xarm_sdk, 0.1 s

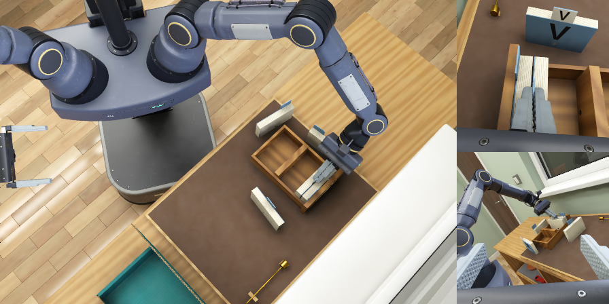R 350 -205 355, 15 99 -7, 90 -16 -40, 110. L 494 453 112, 35 -60 -72, -86 -50 0, 2. Base. Camera 793 122 1369, -32 8 -94, 24 97 0
right.set_servo_cartesian([349.9, -204.9, 354.6, -100.0, -66.3, 0.6])
right.set_gripper_position(850)
left.set_servo_cartesian([493.6, 452.9, 112.4, 179.8, -44.2, -59.7])
left.set_gripper_position(12)
base.move(0.0, 0.0, 0.0)

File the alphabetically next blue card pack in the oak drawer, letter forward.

right.set_servo_cartesian([349.9, -204.7, 354.7, -100.0, -66.3, 0.6])
left.set_servo_cartesian([493.3, 453.4, 111.7, 180.0, -44.3, -59.8])
left.set_gripper_position(89)
